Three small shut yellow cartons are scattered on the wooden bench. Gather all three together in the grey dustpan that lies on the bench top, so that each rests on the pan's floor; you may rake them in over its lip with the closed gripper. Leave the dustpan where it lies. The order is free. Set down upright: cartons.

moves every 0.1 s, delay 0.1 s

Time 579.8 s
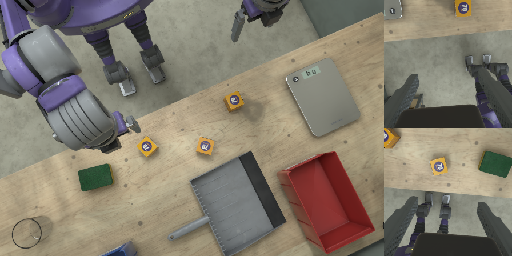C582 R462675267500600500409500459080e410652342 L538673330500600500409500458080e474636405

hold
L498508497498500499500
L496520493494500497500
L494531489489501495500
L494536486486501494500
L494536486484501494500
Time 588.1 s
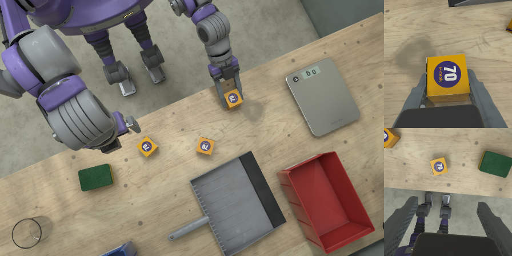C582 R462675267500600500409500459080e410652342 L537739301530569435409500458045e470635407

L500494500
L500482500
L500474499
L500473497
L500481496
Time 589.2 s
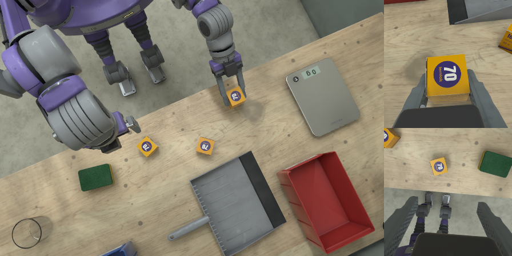C582 R462675267500600500409500459080e410652342 L537727300530569435409500458045e466634413

L505498458
L506498451
L507498448
L507498448
L506498448499499500500
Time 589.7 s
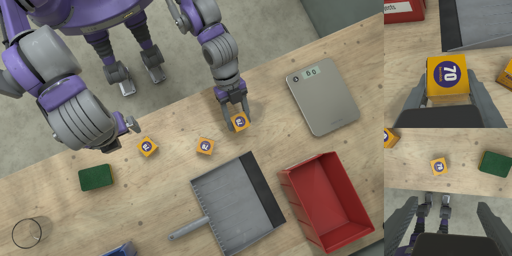C582 R462675267500600500409500459080e410652342 L540726279530570435409500458045e474638399

L507498448
L507498448
L507498449
L507498449
L507498449
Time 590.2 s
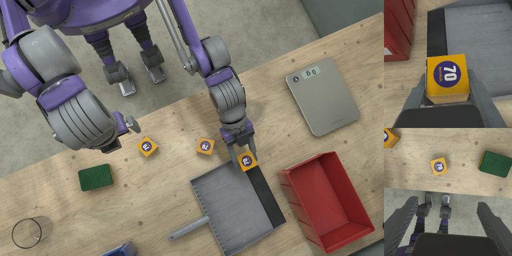C582 R462675267500600500409500459080e410652342 L544725251531570435410500457045e482649380

L507498448
L507500448
L507507451
L506515456
L504522470
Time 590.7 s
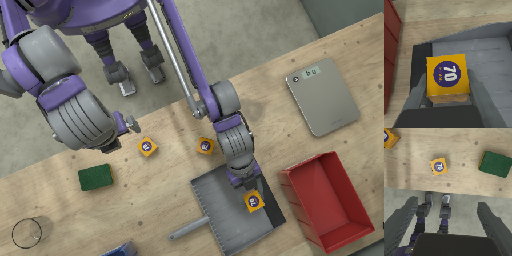C582 R462675267500600500409500459080e410652342 L548726223531570435410500457045e489671359

L502525486
L501522496
L500516500
L500508500
L500503500501499500514
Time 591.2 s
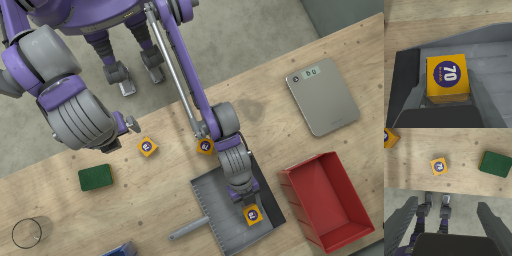C582 R462675267500600500409500459080e410652342 L549737215531569435410500457045e491684352

hold
hold
hold
hold
hold
L497490507
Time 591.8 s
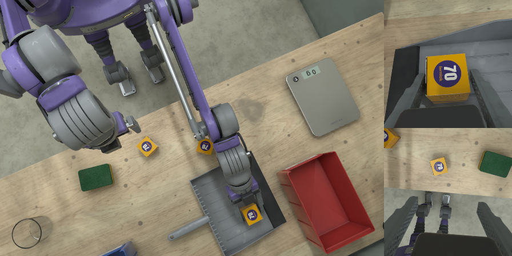C582 R462675267500600500409500459080e410652342 L549738215532570435410500456059e490685351

L493480514
L489469521500501500500
L486464527501503500521
L482467534503508501500
L478475538505513501500
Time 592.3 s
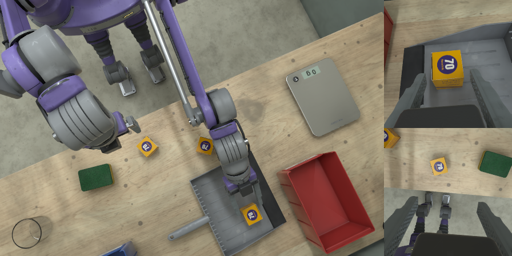C582 R462675267500600500409500459080e410652342 L545726223530570435409500458059e487669360

L477484539506516501500
L476492538507518501500
L477498537507518501500
L478502536507518501500
L478504536507518501500
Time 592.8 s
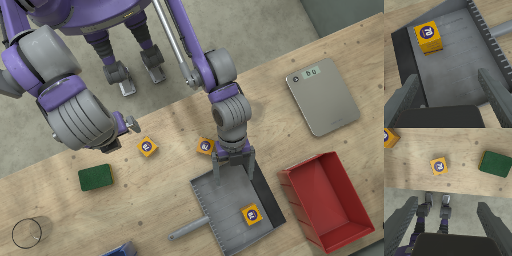C582 R462675267500600500409500459080e410652342 L532718244511577437401502485080e483651376

L477506537508518501500
L476508539508518501500
L476509540507517501500
L479509536506513501500
L484507528504509500500
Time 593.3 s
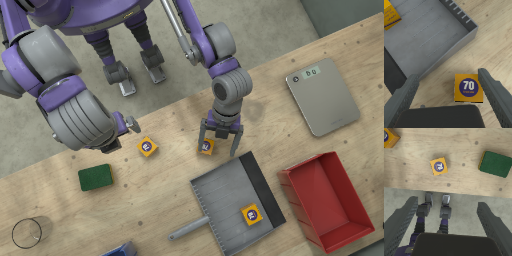C582 R462675267500600500409500459080e410652342 L520722264491584447402501518080e479644387

L491504515502505500500
hold
hold
hold
L499511496
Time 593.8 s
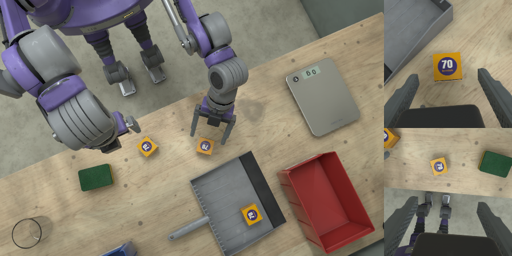C582 R462675267500600500409500459080e410652342 L515723271486586451403500526080e478642391

L498523491501500500500
L497530488
L497530488
L497524490
L498516494
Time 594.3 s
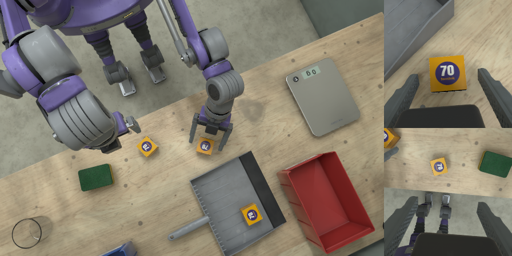C582 R462675267500600500409500459080e410652342 L514735267486586452403499526080e480645385

L499508497
L500503499
hold
L500500500500500500496
hold
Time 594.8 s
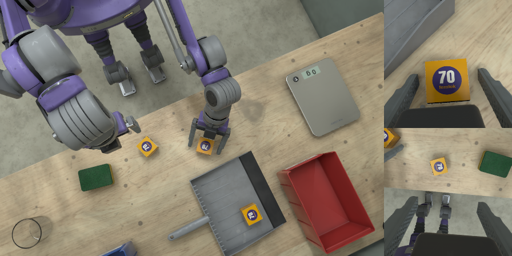C582 R462675267500600500409500459080e410652342 L514739265486586452403499526080e481647382

hold
L500500500500501500496
hold
L500500500500500500496
hold
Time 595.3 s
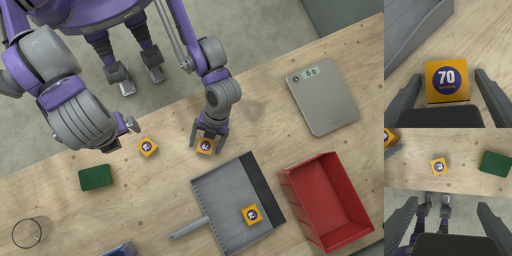C582 R462675267500600500409500459080e410652342 L514739265486586452404499527072e481647382

L500500500500500500496
hold
L500500500500500500496
hold
L500500500500500500496
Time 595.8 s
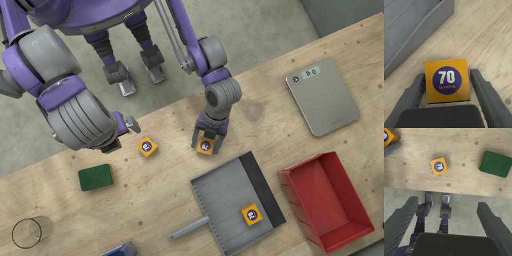C582 R462675267500600500409500459080e410652342 L514739265486586452404499527060e481647382

hold
L500500500500500500496
hold
L500500500500500500496
hold
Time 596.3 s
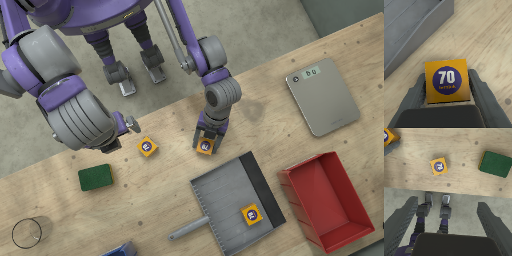C582 R462675267500600500409500459080e410652342 L514739265486586452404499527052e481647382

L500500500500500500496
hold
L500500500500500500496
hold
hold
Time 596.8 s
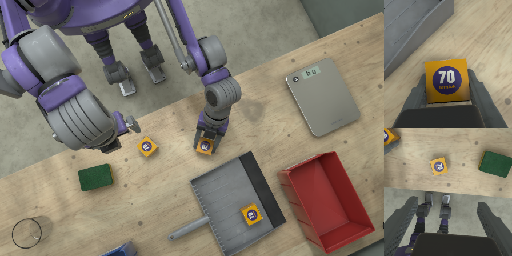C582 R462675267500600500409500459080e410652342 L514739265486586452404499527045e481647382

L500498500
L501488500
L501477499
L501473498
L502476497
L502486498
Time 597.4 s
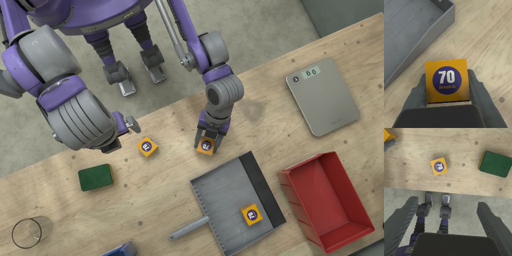C582 R462675267500600500409500459080e410652342 L514731265486587452404499527045e480646384

L501495499
hold
hold
L507496490500495500500
L515493480500490500500
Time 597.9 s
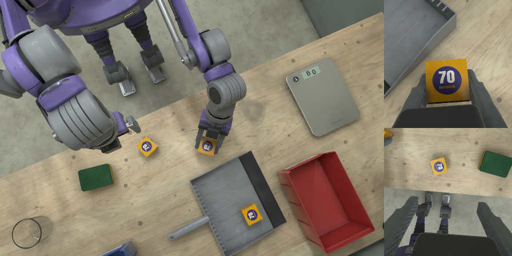C582 R462675267500600500409500459080e410652342 L515727264486586452403499526045e480645384

L520492474500486500500
L521493472499484500500
L521494472499483500500
L520496473499482499500
L520498474500482499500
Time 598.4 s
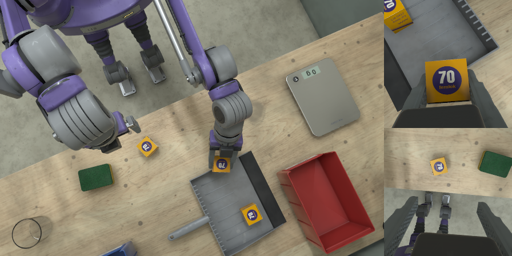C582 R462675267500600500409500459080e410652342 L526724250500586450400499499045e483651376

L520500475500482499500
L521502474499482500500
L521505473499483500500
L522512471500484500500
L522520472500485499500
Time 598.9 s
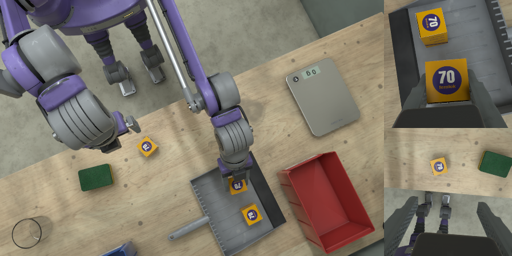C582 R462675267500600500409500459080e410652342 L537725236516586452406499467045e486664363

L515525480499491499500
L507525490
L502520498
L501515501500500500500
L500508500
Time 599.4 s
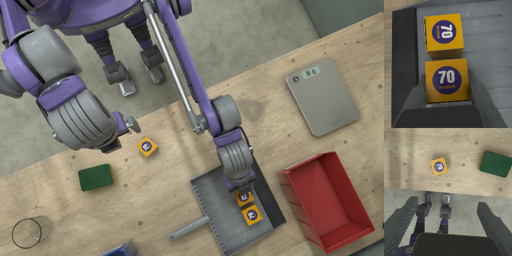C582 R462675267500600500409500459080e410652342 L542737229522586454410500457045e490679354

L500503500501500500514
hold
L500501500
hold
hold
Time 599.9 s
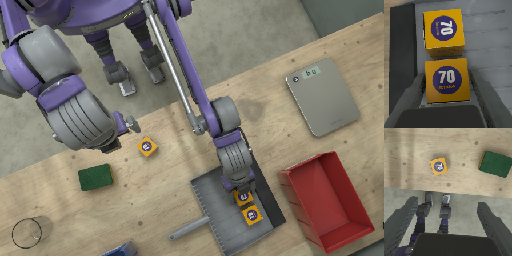C582 R462675267500600500409500459080e410652342 L542738229522586455410500457059e490680354

hold
R486497497 L498490504
R470494493 L495478509
R457491491 L490466515500499500500
R450490490 L484461519500498501521
R447489488 L473468522501497501500
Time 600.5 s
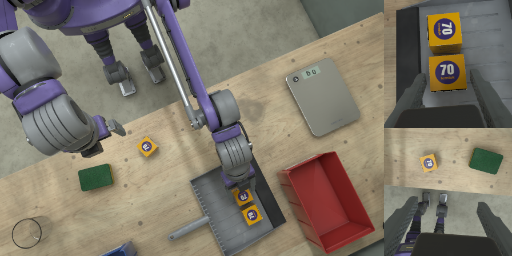C582 R451673264500600500409500458080e405649344 L540730232522586455410500456059e488673357

R447489488 L461479524503496502500
R447490488 L454488524504495502500
R449490488 L451494523504494503500
R458492490 L451498523504493503500
R470494493 L451501523505492503500
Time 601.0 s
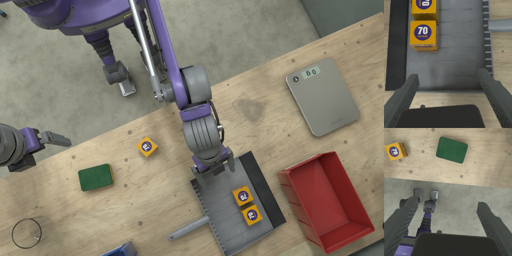C582 R423667258501600500409501459080e396647343 L520719245523589460414499449080e478655369

R484497497 L451503523505492504500
L450503523505493504500
R500500500 L450504523505493503500
L451506522505493503500
L451507522504494503500
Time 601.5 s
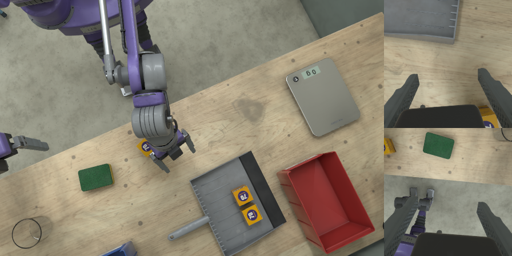C582 R415666256500600500409500459080e393648341 L493721257522593471422499437080e469647378

L452506521504495503500
L460505518503496502500
L472505513502497502500
L485503507
hold
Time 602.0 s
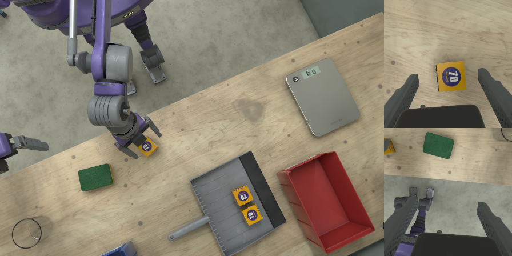C582 R415666256500600500409500459080e394648341 L471724267521595478428499430080e464644383

hold
hold
L502512499501500500500
L503523497
L504529496
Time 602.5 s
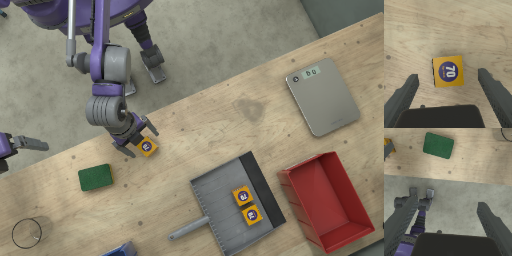C582 R415666256500600500409500459080e393648341 L470727267520596479428500430080e463644382

L503529496
L502524498
L502517499
L501509499
hold
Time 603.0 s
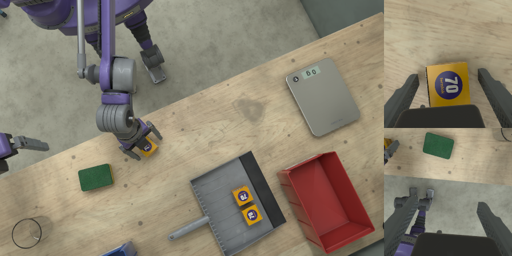C582 R415666256500600500409500459080e393648341 L471739266520596479428500430080e464647377

hold
L500499500500500500496
hold
L500500500
L500500500500500500496
hold
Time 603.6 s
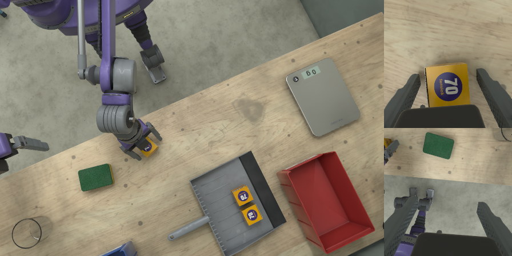C582 R415666256500600500409500459080e393648341 L471740265520596479428500430076e464647377

L500500500500500500496
hold
L500500500500500500496
hold
L500500500500500500496
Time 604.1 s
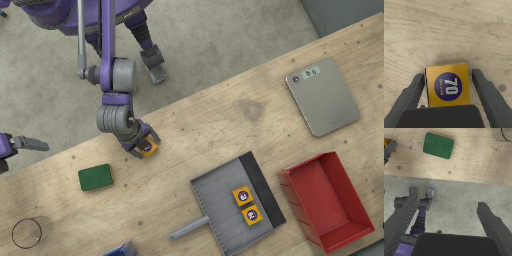C582 R415666256500600500409500459080e393648341 L471740265520596479428500430064e464647377

hold
L500500500500500500496
hold
L500500500500500500496
hold
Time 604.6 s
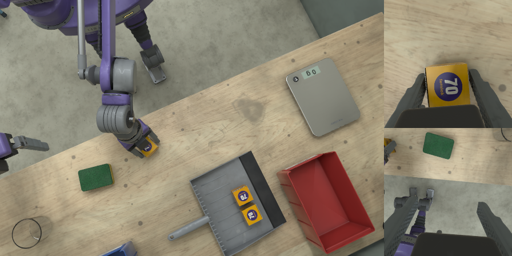C582 R415666256500600500409500459080e393648341 L471740265520596479428500430056e464647377

L500500500500500500496
hold
L500500500500500500496
hold
L500500500500500500496
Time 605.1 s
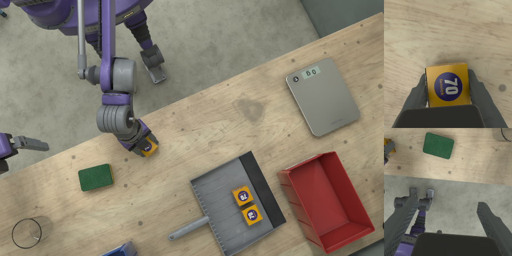C582 R415666256500600500409500459080e393648341 L471740265520596479428500430045e464647377

hold
hold
L500498500
L500488500
L500477500
L502473499
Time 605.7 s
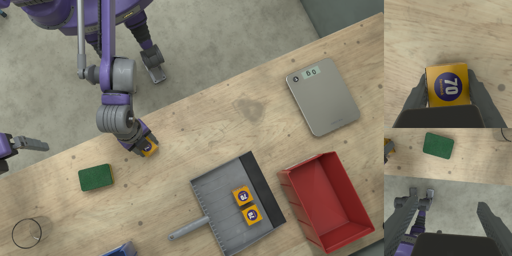C582 R415666256500600500409500459080e393648341 L472738265520596479428500430045e464647377

L504476499
L503486499
hold
hold
L500500500
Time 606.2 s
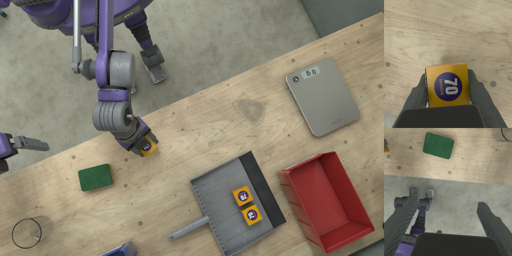C582 R415666256500600500409500459080e393648341 L473728265520596479428500430045e464646380

L502499500
L512498496500502500500
L525497491500503499500
L537496486500504499500
L544495483499506500500
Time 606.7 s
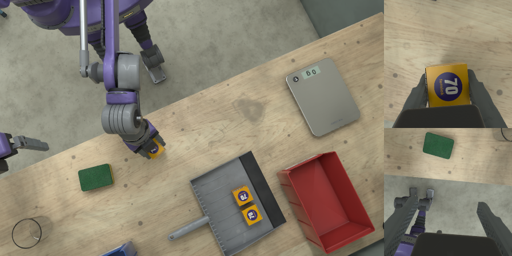C582 R415666256500600500409500459080e393648341 L480727263520596478426500432045e465646378

L547495482499507500500
L548495483499508499500
L548495483499508499500
L548495482498508499500
L547495482498508499500
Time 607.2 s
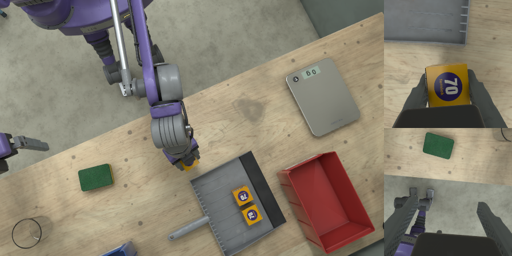C582 R415666256500600500409500459080e393648341 L505724253517595475418500443045e473652371

L547495482499508499500
L547496483499507499500
L546500483499506499500
L538513486500505500500
L528526490501504500500
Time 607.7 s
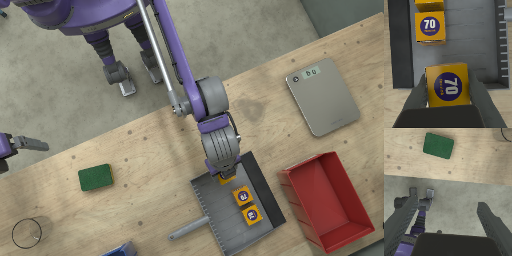C582 R415666256500600500409500459080e393648341 L530724244515595472411500455044e484666361

L515530495502502500500
L504527498502500501500
L499521500
L499516501
L500508501
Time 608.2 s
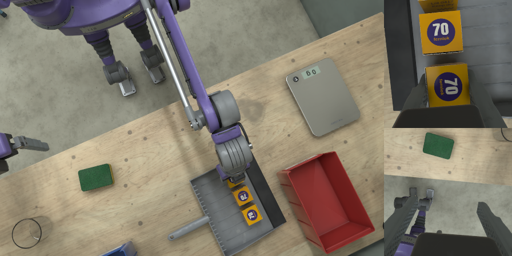C582 R415666256500600500409500459080e394648341 L535737242513596473410500457044e489676355

L500503500500500500515
hold
hold
hold
hold
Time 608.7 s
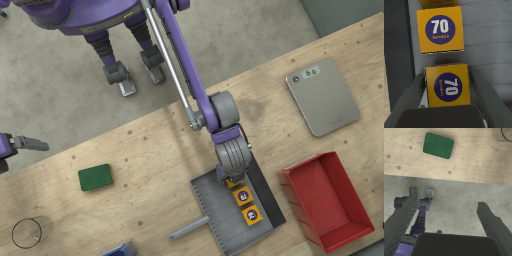C582 R415666256500600500409500459080e393648341 L535739242513596473410500457059e489676356

hold
L499488502
L498475505
L495463512
L492456519500500500521
L488456528
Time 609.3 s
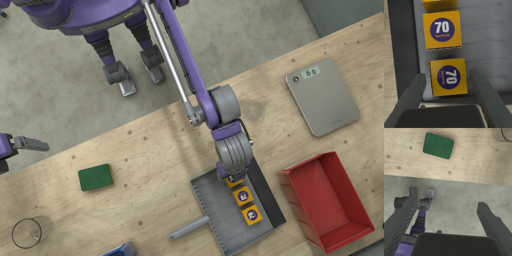C582 R415666256500600500409500459080e394648341 L534730245513596473410500457059e488672358

L485462536
L483467542
L483471543
L485476536
L489483526
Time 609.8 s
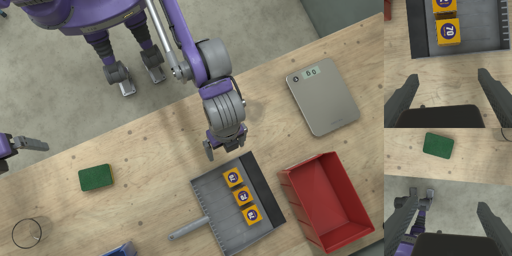C582 R415666256500600500409500459080e393648341 L526710264513595473410500457080e480650377

L494492514501500501500
hold
L501500500
hold
hold
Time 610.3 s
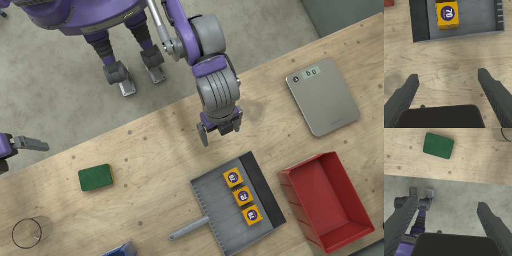C582 R415666256500600500409500459080e393648341 L523705271512596474410500457080e477645384

hold
hold
hold
hold
hold
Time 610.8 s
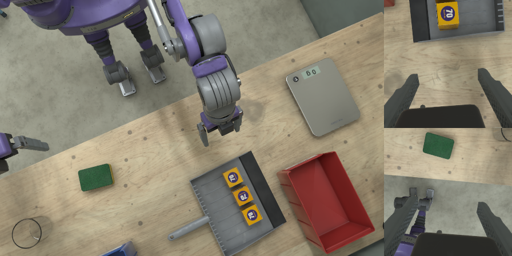C582 R415666256500600500409500459080e393648341 L523705271512596474410500457080e477645384

hold
hold
hold
hold
hold
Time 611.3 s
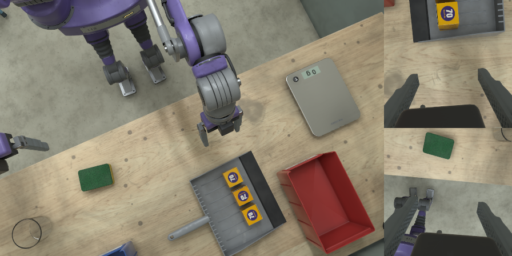C582 R415666256500600500409500459080e393648341 L523705271512596474410500457080e477645384

done
